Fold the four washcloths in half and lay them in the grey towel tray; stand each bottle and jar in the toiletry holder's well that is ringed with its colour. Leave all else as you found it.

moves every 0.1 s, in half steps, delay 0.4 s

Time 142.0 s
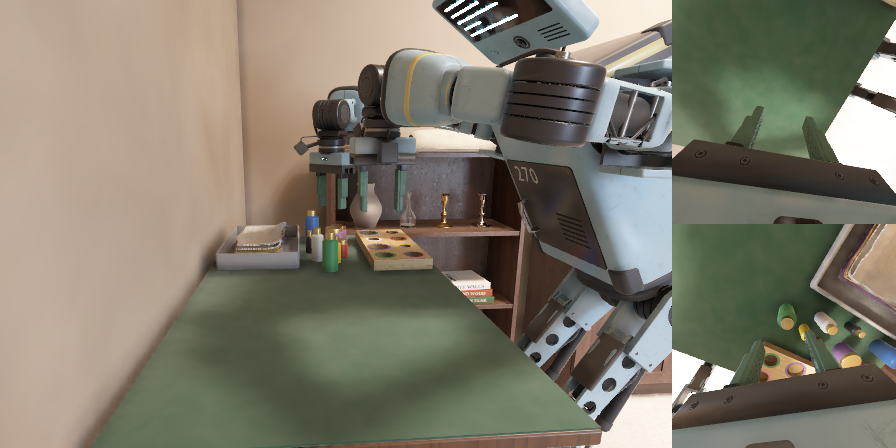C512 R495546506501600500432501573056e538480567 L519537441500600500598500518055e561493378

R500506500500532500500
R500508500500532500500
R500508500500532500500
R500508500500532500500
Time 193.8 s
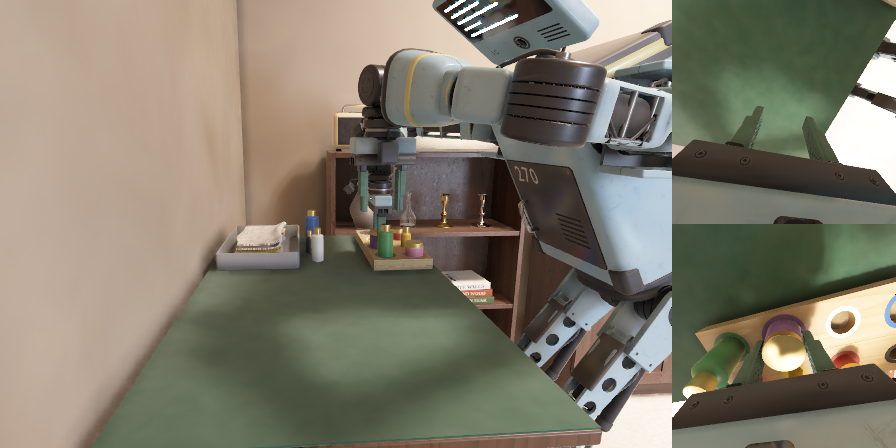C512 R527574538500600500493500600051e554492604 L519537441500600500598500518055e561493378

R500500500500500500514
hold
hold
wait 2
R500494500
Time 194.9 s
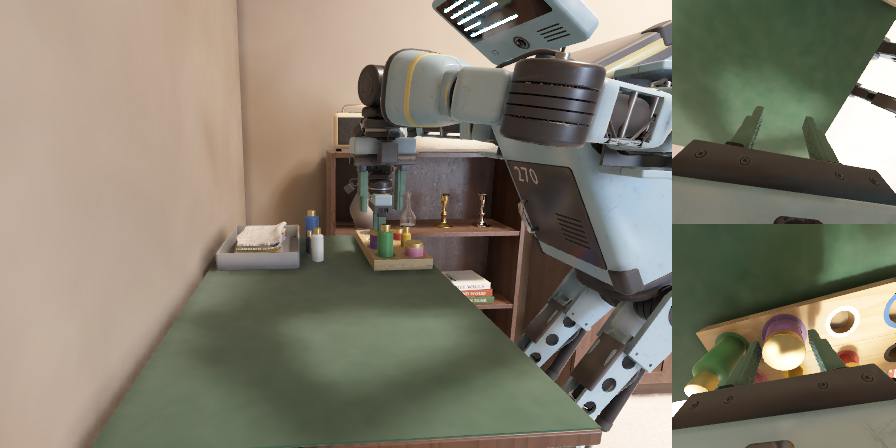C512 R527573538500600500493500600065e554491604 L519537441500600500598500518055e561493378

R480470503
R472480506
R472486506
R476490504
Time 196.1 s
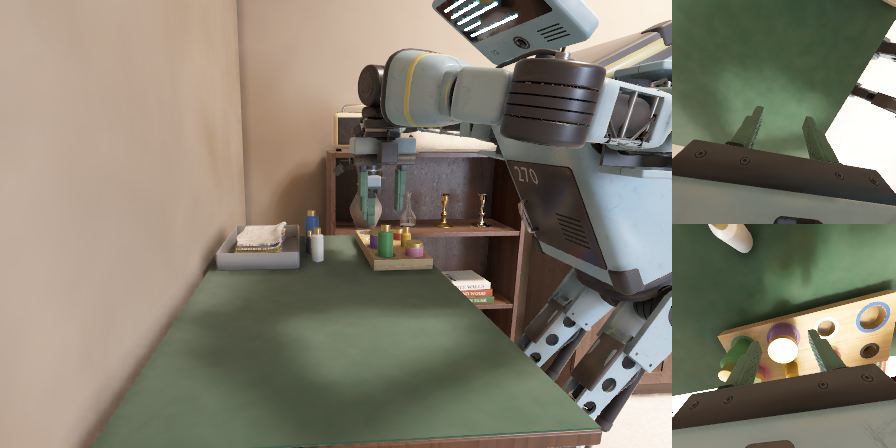C512 R520561539500600500493500600062e555487605 L519537441500600500598500518055e561493378

R449500516
R443500518500500500497
R441500519
R441500519500498500497
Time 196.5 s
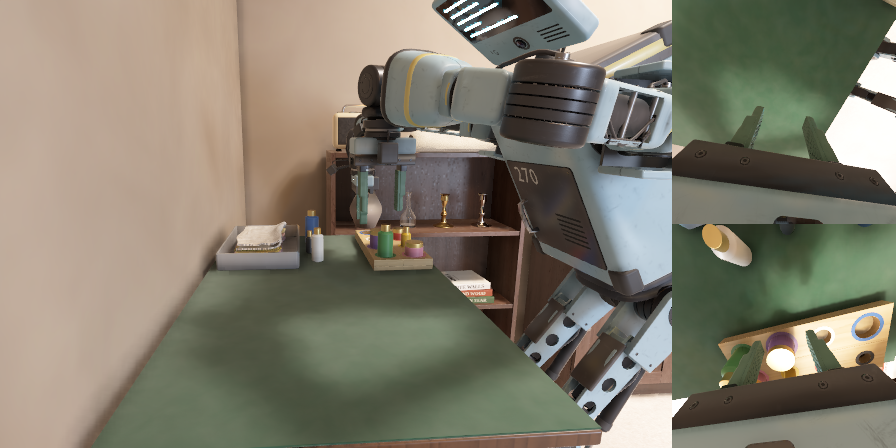C512 R513561542500600500493500600056e554486603 L519537441500600500598500518055e561493378

R443502518e483498476
R440502515501500502497e482502474
R439504509e478506468
R440508505501500502497e476510464
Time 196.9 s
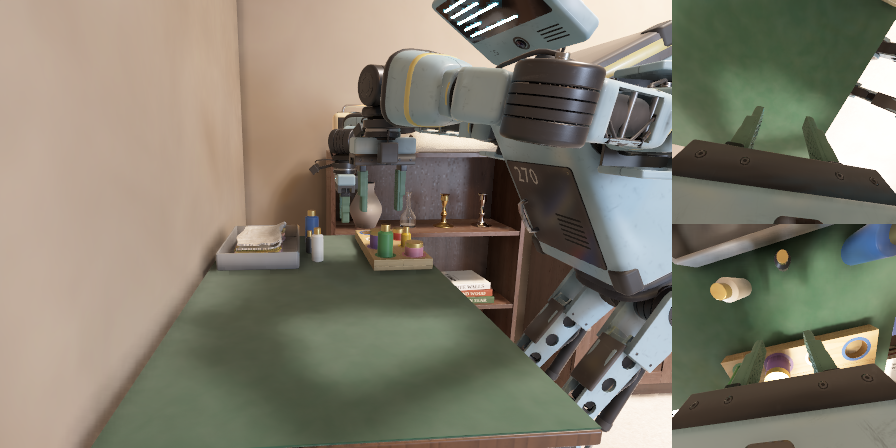C512 R501562546500600500492500600050e551488600 L519537441500600500598500518055e561493378

R441512502
R447516500500500500497
R462530501
R479542501
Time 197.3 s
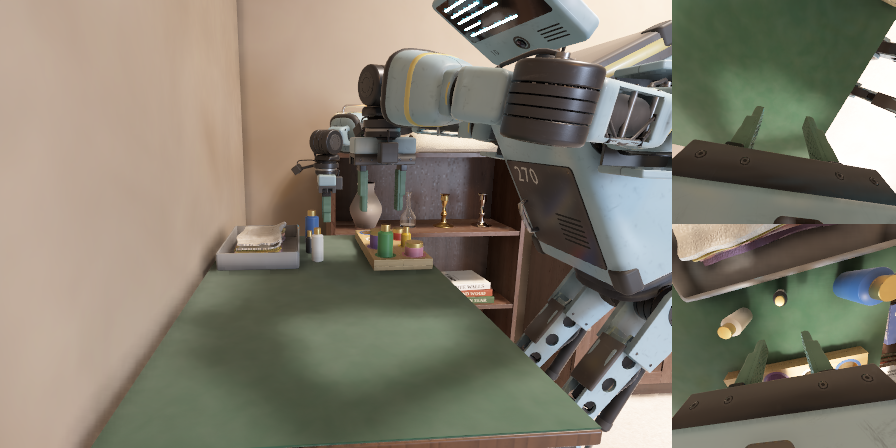C512 R487563548500600500492500600044e546489593 L519537441500600500598500518055e561493378

R492550501
R497548499
R500540500
R500530500501500502497
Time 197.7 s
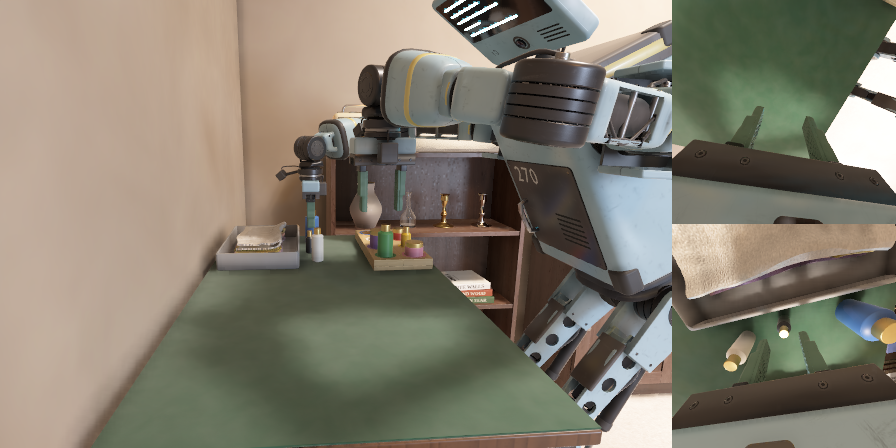C512 R479569548501600500492500600041e543495586 L519537441500600500598500518055e561493378

R500516500
R500506500500500500500
hold
hold
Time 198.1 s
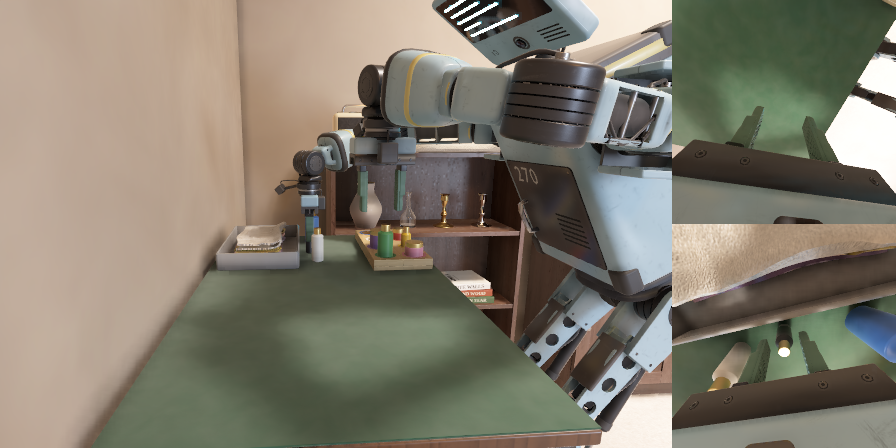C512 R479578548500600500492500600039e542500585 L519537441500600500598500518055e561493378

R500498500500500500497
hold
R501500502500500500497
hold
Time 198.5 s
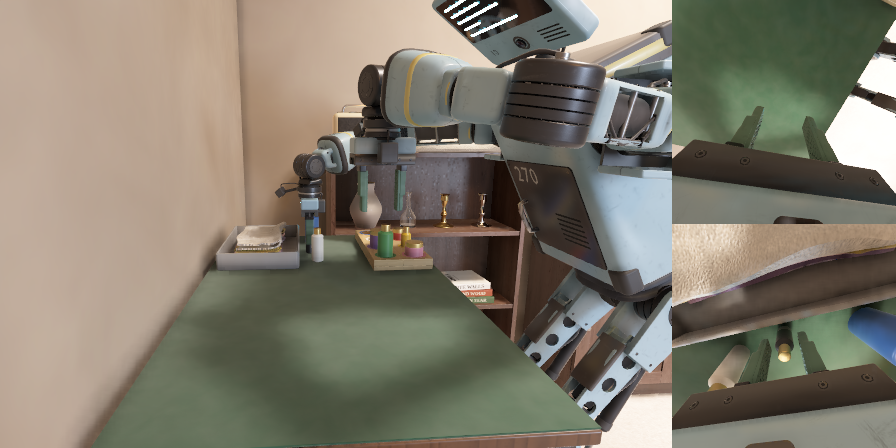C512 R479579548500600500492500600038e542500585 L519537441500600500598500518055e561493378

R500500500500500500497
hold
R500500500500500500497
R500500500
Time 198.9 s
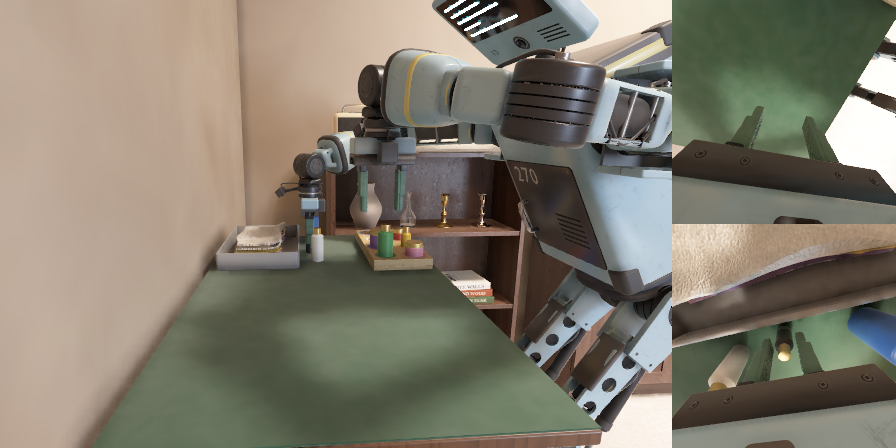C512 R479578548500600500492500600032e542500585 L519537441500600500598500518055e561493378

R500500500500500500497
hold
R500500500500500500497
hold
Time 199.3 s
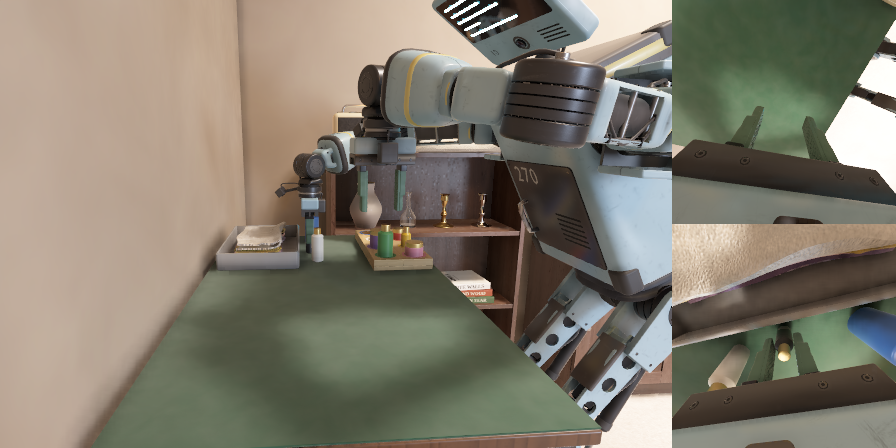C512 R479578548500600500492500600026e542500585 L519537441500600500598500518055e561493378

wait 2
R500488500
R500476500e501480502
R500462500
R502458499
R508458505
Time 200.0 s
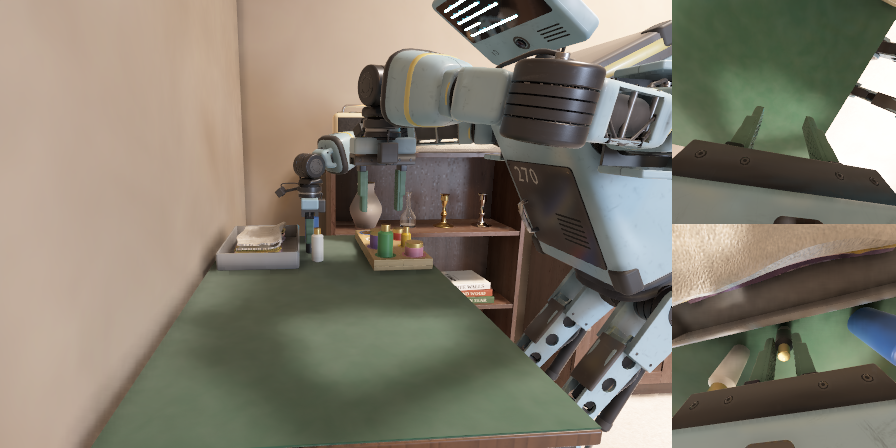C512 R479578548500600500492500600023e542500585 L519537441500600500598500518055e561493378

R517464513
R531478521
R544492529
R550500533
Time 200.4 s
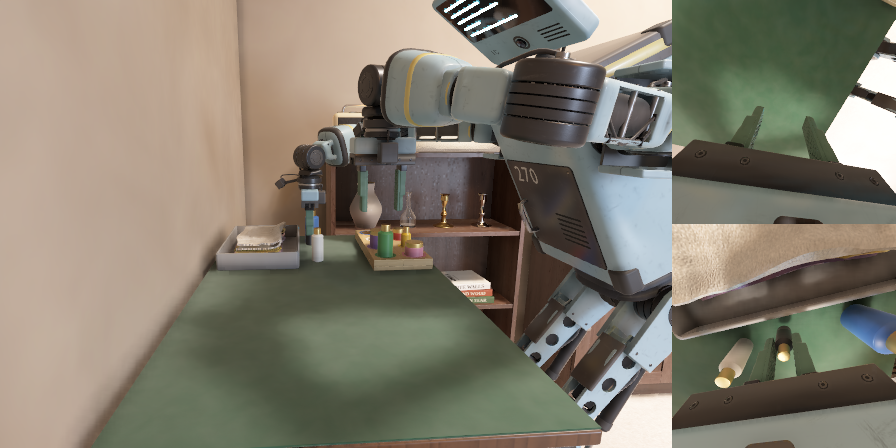C512 R479570548500600500492500600023e543494587 L519537441500600500598500518055e561493378

R550502533e532490548
R548500532499500498500e533492545
R548498532e535496545
R550500533e537498544
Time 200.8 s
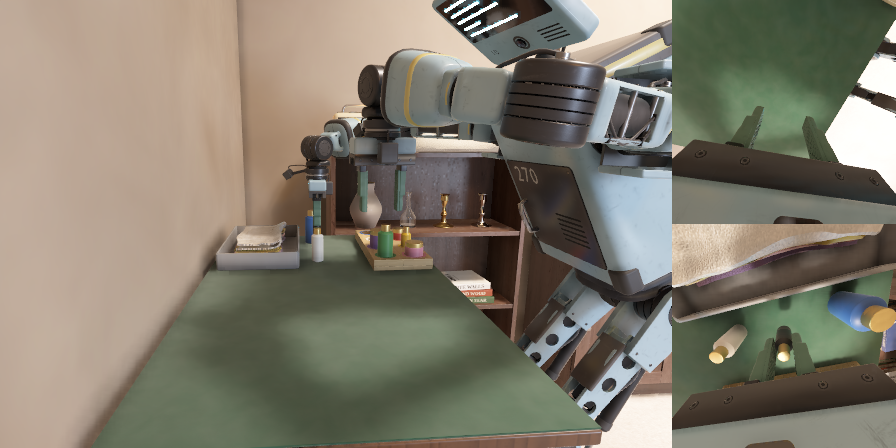C512 R487566554499600500492500600023e549492597 L519537441500600500598500518055e561493378

R550500533e538496541
R550502533e540500541
R548498534e541496538
R551500535e543504538
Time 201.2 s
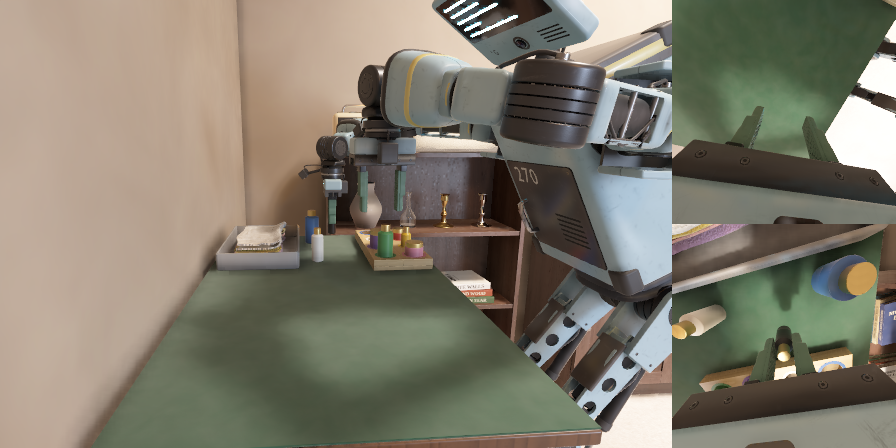C512 R497566561500600500492500600023e557490608 L519537441500600500598500518055e561493378

R550498533e548502538
R551504535
R548500532
R549500531
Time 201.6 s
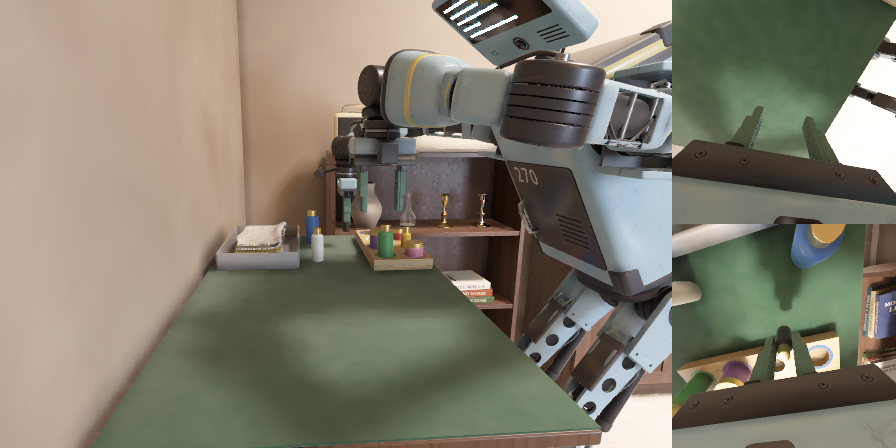C512 R508566568500600500492500600023e566490616 L519536441500600500598500518055e561493378

R553500528
R555500523
R555500518
R557500516
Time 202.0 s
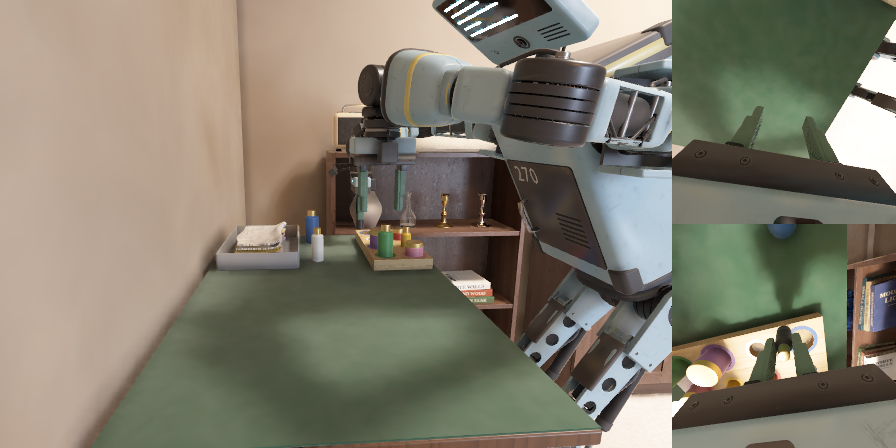C512 R519566575500600500492500600023e577492624 L519537441500600500598500518055e561493378

R557500511
R552502509
R543506508
R527510505
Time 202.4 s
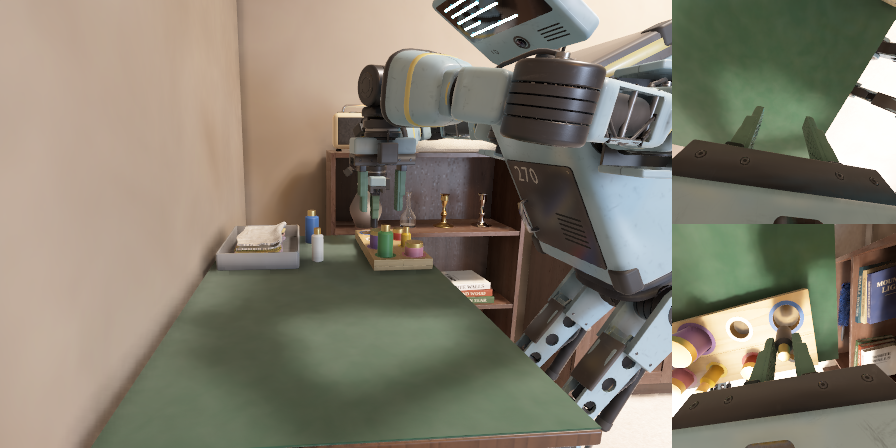C512 R531566580499600500492500600023e589495630 L519537441500600500598500518055e561493378

R514514503499500498500
R504510501
hold
R500500500
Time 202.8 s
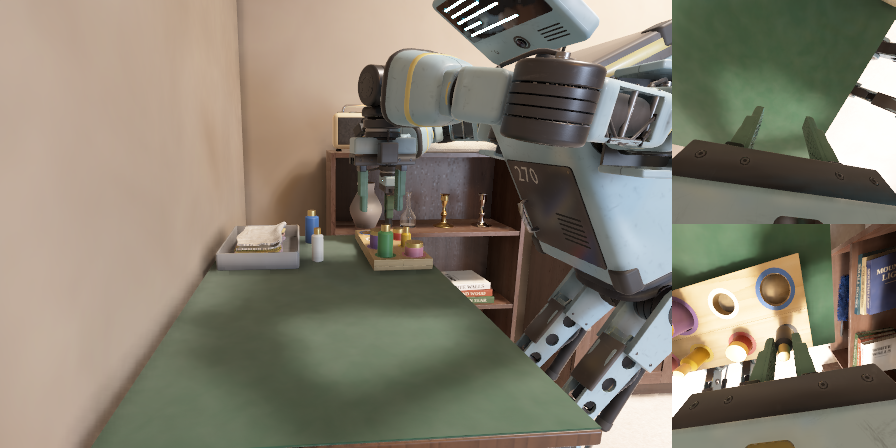C512 R542567582499600500492500600023e597497633 L519537441500600500598500518055e561493378

hold
hold
R503502501
R503506503
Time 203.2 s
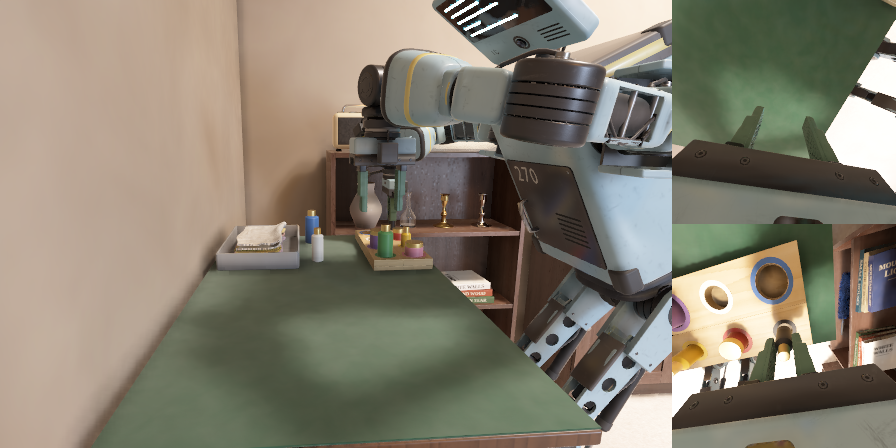C512 R543568582500600500492500600023e598497633 L519537441500600500598500518055e561493378

R503506501
R501506502
R500508500
R500510500
R500510500
R500510500
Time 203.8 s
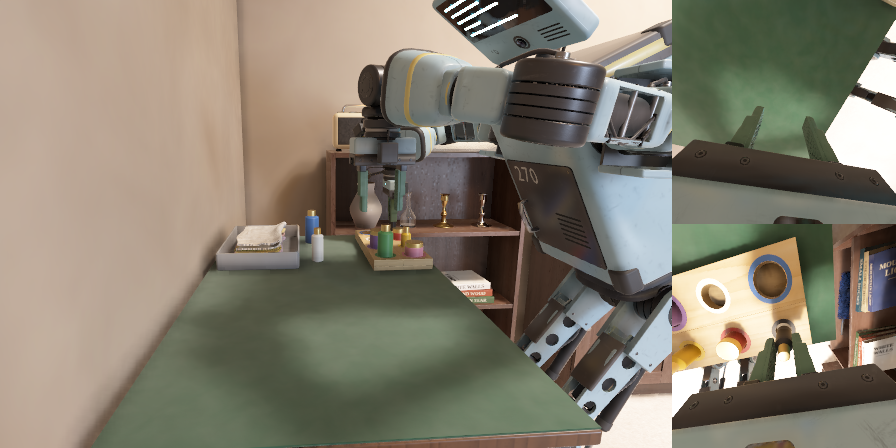C512 R543569583500600500492500600023e598497633 L519537441500600500598500518055e561493378

R500512500
R500512500
R500512500
R500510500
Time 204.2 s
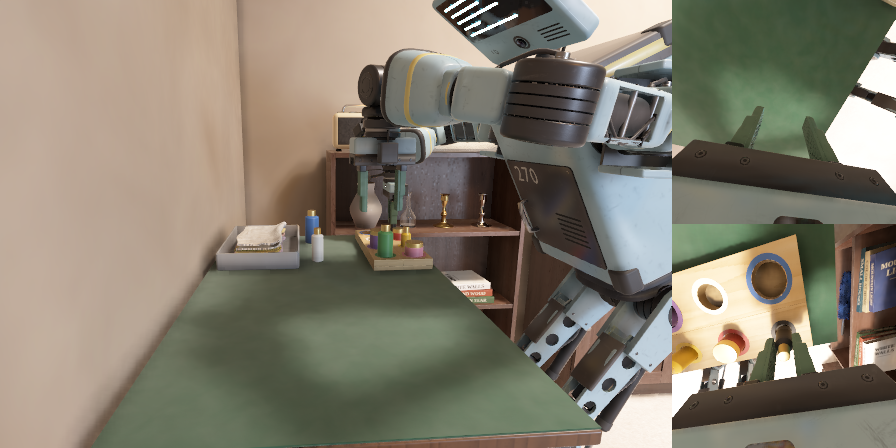C512 R543572583500600500492500600023e598498633 L519537441500600500598500518055e561493378

R500510500
R500512500
R500512500
R500500500
